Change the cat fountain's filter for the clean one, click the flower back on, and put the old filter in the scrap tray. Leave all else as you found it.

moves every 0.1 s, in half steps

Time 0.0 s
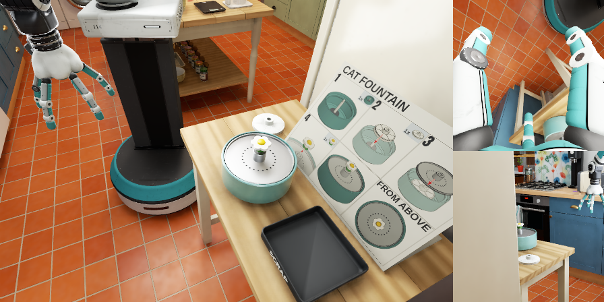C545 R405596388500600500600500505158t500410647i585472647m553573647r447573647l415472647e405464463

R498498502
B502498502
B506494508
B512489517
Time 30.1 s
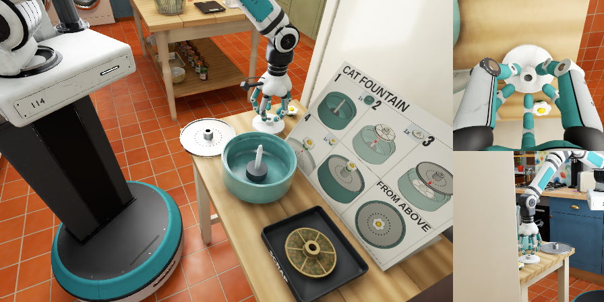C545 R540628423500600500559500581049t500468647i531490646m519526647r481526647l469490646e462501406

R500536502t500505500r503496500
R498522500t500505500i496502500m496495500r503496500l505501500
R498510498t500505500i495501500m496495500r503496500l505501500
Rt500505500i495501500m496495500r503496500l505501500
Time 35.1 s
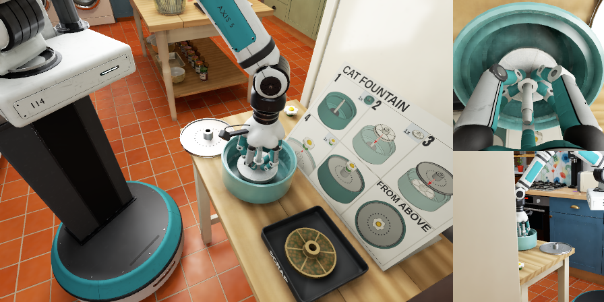C545 R525626366500600500559500581023t500479646i519494646m511515646r488515646l480493646e455489378

R498496498i500500499m500501500r500501500l499500500
Rt500500499i500500499m500500499r500500499
Rt500500499i500500499m500500499r500500499l500500499
Rt500498499i502499499m501502499r499502499l498499499
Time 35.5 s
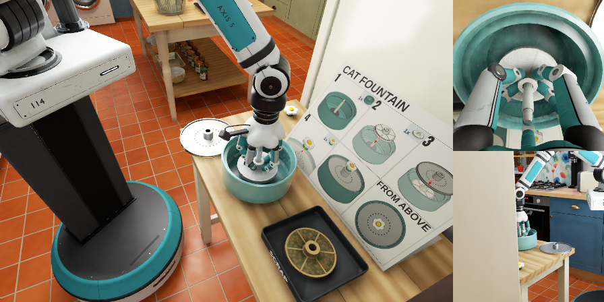C545 R525626366500600500559500581028t500477646i521493646m512516647r487517647l477493647e455489378

Rt500493499i506498499m505507499r496506499l494497499
Rt500489500i510496500m508511499r494510500l490496500
Rt500492501i509497501m506509501l492497501
R496494500r497505501
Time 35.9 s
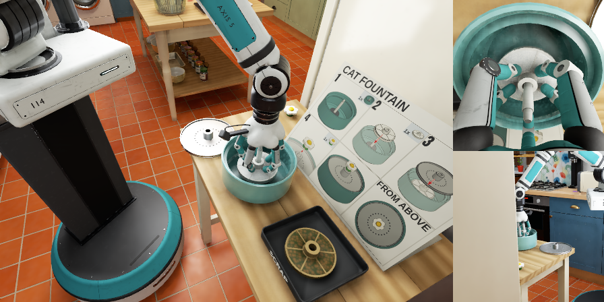C545 R525625366500600500559500581047t500467646i529490646m519525646r482525646l469490646e455489378

R496486500
R498472500
R498454500
R498438500
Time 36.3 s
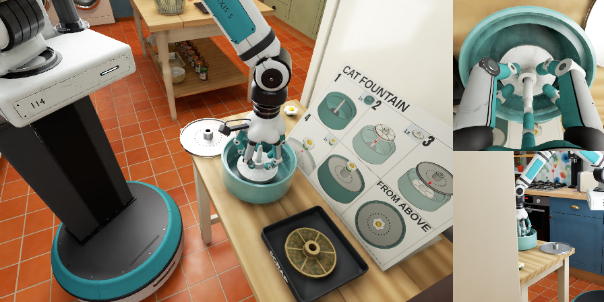C545 R525620366500600500559500581051t500466647i531490646m520527647r481527647l468489647e452486379

R498420500
R490414507
R468430530
R446460554
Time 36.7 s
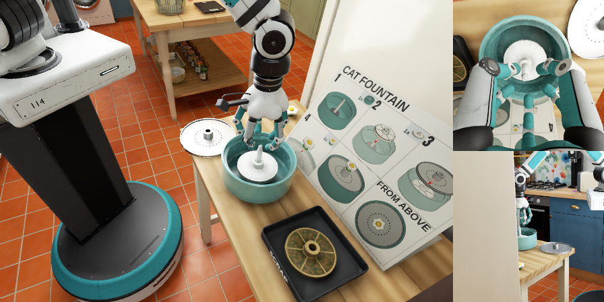C545 R522604369500600500559500581051t500466647i532490646m519527647r481527647l468489647e443477381

R435496569
R429524573
R427538575
R429542573
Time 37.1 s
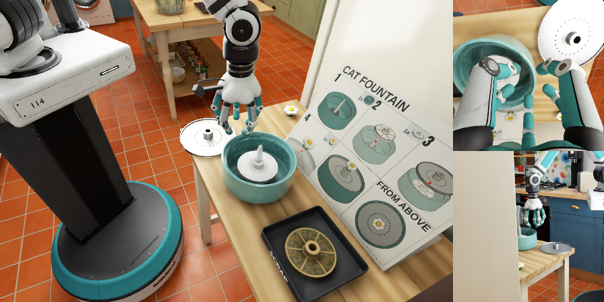C545 R508608384500600500559500581051t500466647i532490646m519527647r481527647l468489647e437471388

R431546573
R431550571
R435554567
R442554558
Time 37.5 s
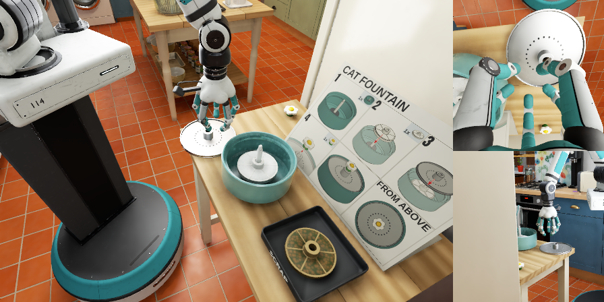C545 R494619400500600500559500581051t500466647i532490646m520527647r481527647l468489647e437471395

R459548541
R476536522
R489518509
hold
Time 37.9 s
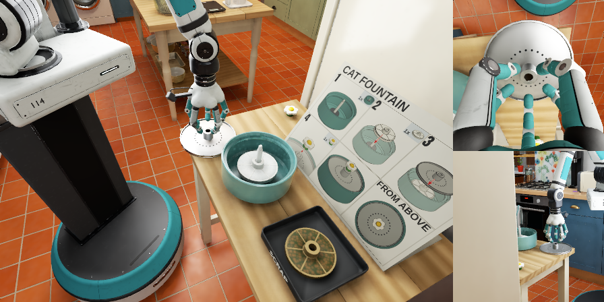C545 R488627406500600500559500581051t500466647i532490646m520527647r481527647l468489647e440474398

hold
R500518500t500501500m499499500r501499500l501500500
R502538500t500504500i496501500m497496500r503496500l504502500
R502540500t500505500m497495500l505502500
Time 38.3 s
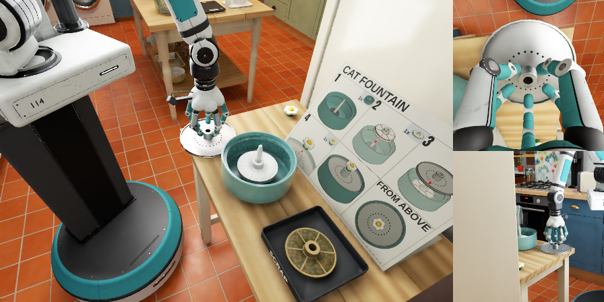C545 R488631406500600500559500581048t500468647i531490646m519526647r481526647l469490647e443477399

R498526500t500505500i496502500m497495500r503495500l505502500
R496512500t500505500i496502500m496495500r503495500l505502500
Rt500505500i496502500m496495500r503495500l505502500
Rt500505500i495501500m496495500r504495500l505502500
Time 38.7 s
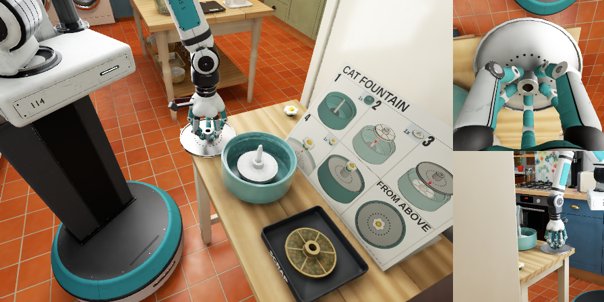C545 R488635406500600500559500581036t500474647i527492647m515521647r485521647l474492647e446479399

Rt500505500i495501500m496495500r504495500l505501500
Rt500505500i495501500m496495499r501499499l505501500
Rt500500499i495502500m499499499l501500500
Rt500508496i491503495m493490494r508490494l511503495
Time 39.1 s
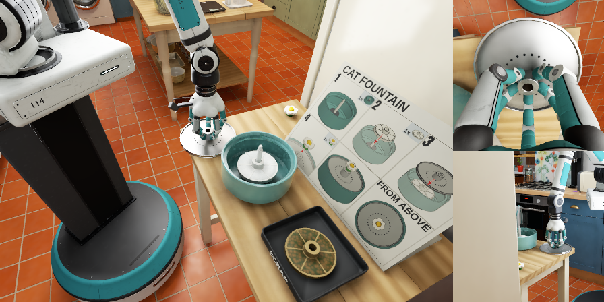C545 R488635406500600500559500581029t500477647i522493647m512517648r486519647l478493648e446479399

R498494498t500519489i477507485m484478483r517477484l525508484
R500484498t500522488i473509481m481474479r519474480l530509480
R498472500m482476480r518476481l528509481
R496464500i474509483r518476482
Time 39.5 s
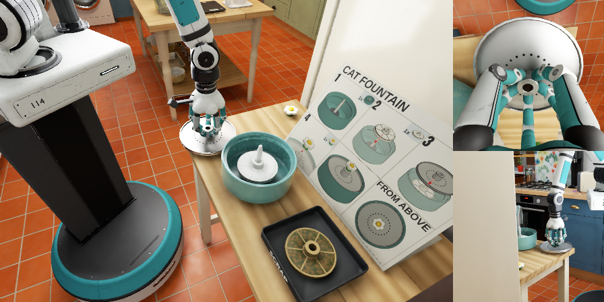C545 R488632406500600500559500581025t500478646i521493646m512515647r487516646l479494646e444477399

R498450500t500522487i472509481m480475479r519475480l530509480
R500436498t500525485i469510478m478472475r521472476l533509476
R502418496t500527482i466511474m477470471r523470472l536510472
R505406490t500528482i465511473m476469470r523469471l537510471
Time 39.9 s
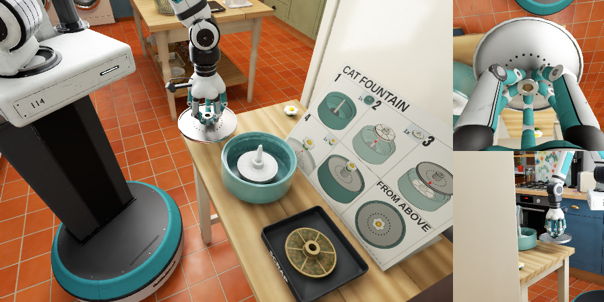C545 R489616405500600500559500581025t500479646i521494646m512515646r488516646l480494646e435470397

R518406475t500528481i465511472
R533418460
R548444446
R558468438
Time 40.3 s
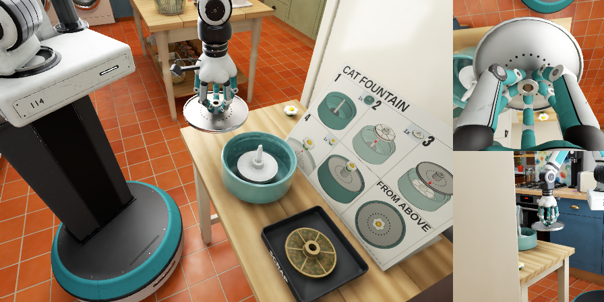C545 R497602396500600500559500581024t500479646i520494645m512515646r488516646l480494646e426465393

R563486429
R565490425
R565492425
R565494425
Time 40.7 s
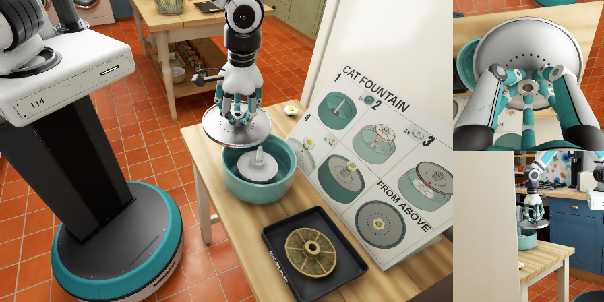C545 R512600380500600501559500581024t500479646i520494645m512515646r488516646l480494646e434469387

R565498427i465509473m475470470r524470472l537509471
R561500431
R546504447
R527508464
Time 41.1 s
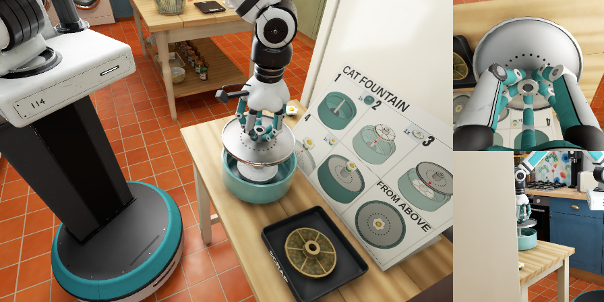C545 R524601367499600501559500581024t500479646i520494645m512515646r488516646l480494646e443476381

R511506483
hold
hold
R498496500
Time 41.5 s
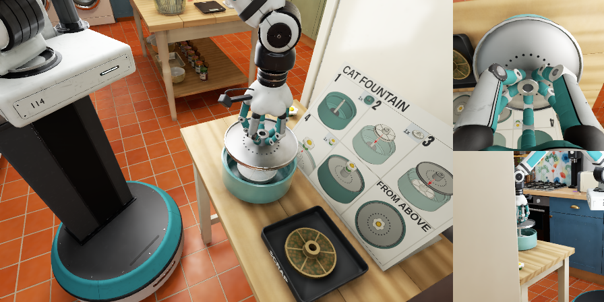C545 R525602366500600500559500581024t500479646i520494645m512515646r488516646l480494646e444478380

R498498500
R498506500
R498516498
R498520498
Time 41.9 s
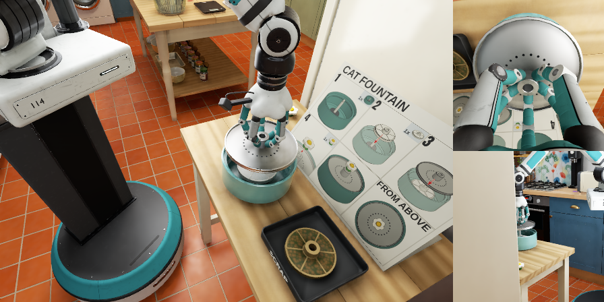C545 R525605366500600500559500581024t500479646i520494645m512515646r488516646l480494646e445479380

R498520500m474471470l538508471
R496518500
R496520500
R498530498
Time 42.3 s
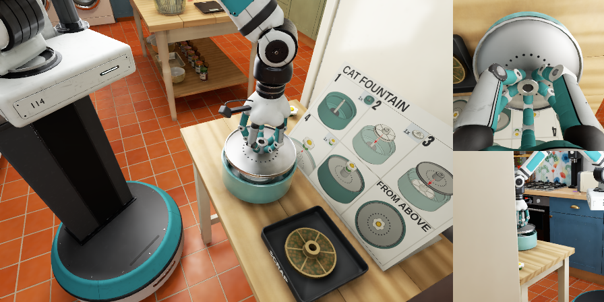C545 R525610366500600500559500581024t500479646i520494645m511515646r488516646l480494646e447481379

R498538500
R498536500
R496526500
R496512498
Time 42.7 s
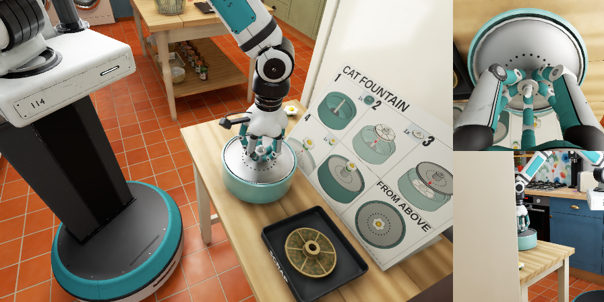C545 R525617366500600500559500581024t500479646i520494646m511515646r488516646l480494646e451484379

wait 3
R498498500t500515492i480505488m485483487r514483488l522505487
R498496500t500500501i499500500m500499500r500499500l501500500
Rt500499500i501500500m500501500r500501500l499500500
hold
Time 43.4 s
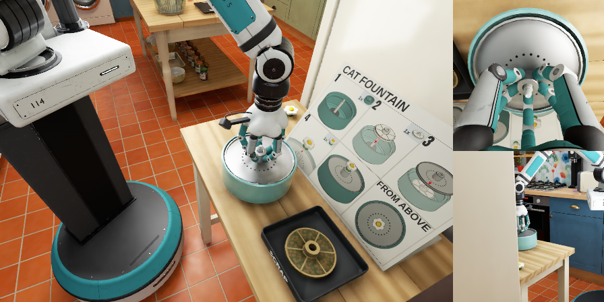C545 R525617366500600500559500581029t500476647i523493646m513517647r486518647l478494647e451485379

Rt500500499i500500499m500500499r500500499l500500499
Rt500500499i500500499m500500499r500500499l500500499
Rt500496499i504499499m502504499r497504499l496498499
Rt500491500i509497500m506510500r494509500l491496500
Rt500488500i511496501m508512500r493511500l489496500
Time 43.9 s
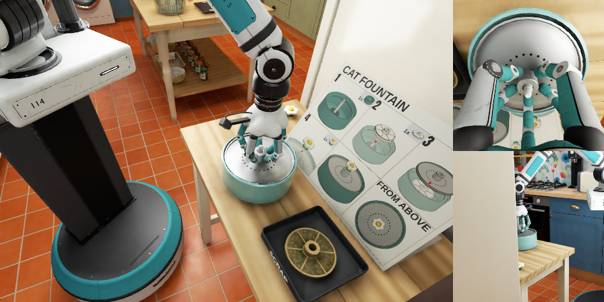C545 R525617366500600500559500581042t500470646i528491646m516523646r483523646l472491646e451485379

Rt500488500i512496501m508511500r493510500l489496500
R496488500t500492500m506508500r495507500l492497500
R496476500m503504500
R498458500
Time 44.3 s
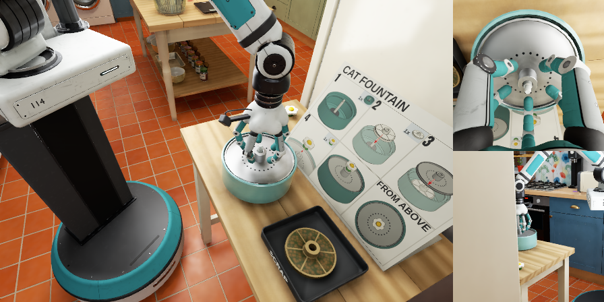C545 R525615366500600500559500581063t500460646i537488646m523532646r477531646l463488646e450483379

R498442498
R507440518
R522454549
R538476575
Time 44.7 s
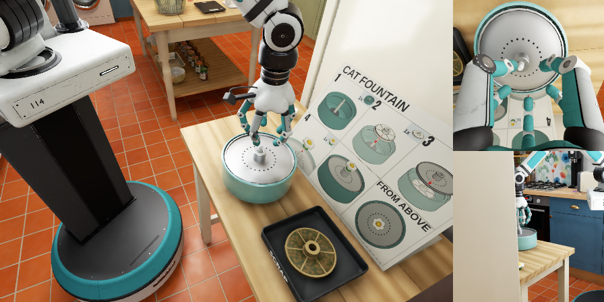C545 R527604371500600500559500581064t500460646i538488647m523532646r477532646l462488646e446479382

R545500591
R547514597
R547522597
R547524597
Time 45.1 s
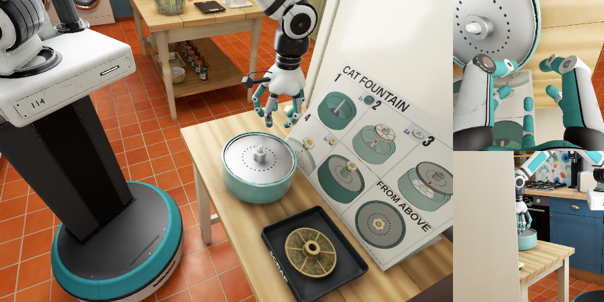C545 R539607394499600500559501581064t500460646i538488647m523532646r477532646l462488646e453486391

R547528597
R547528597
R547530595
R547532595
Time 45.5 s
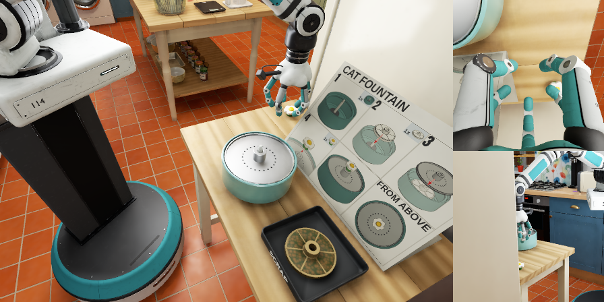C545 R550614414499600500559501581064t500460646i538488647m523532646r477532646l462488646e461498400

R545534595
R545538593
R545542589
R535542572
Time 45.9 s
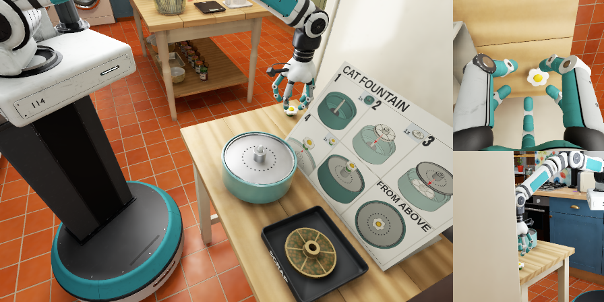C545 R560622434499600500559501581064t500460646i538488647m523532646r477532646l462488646e468517410

R522538549
R510524523
R503508508
R498498500
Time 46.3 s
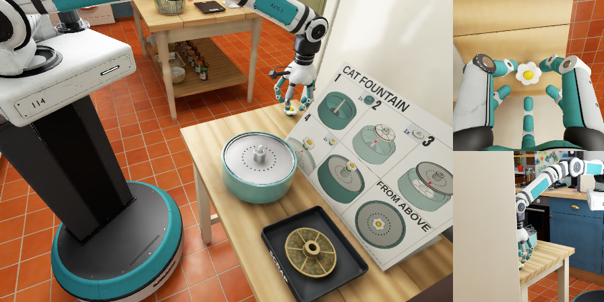C545 R562627439500600500559500581064t500460646i538488647m523532646r477532646l462488646e470527413

hold
hold
R498512500t500503500i496501500m498497500r502498500l503501500
R498532500t500504500i495501500m497496500r502497500l504501500
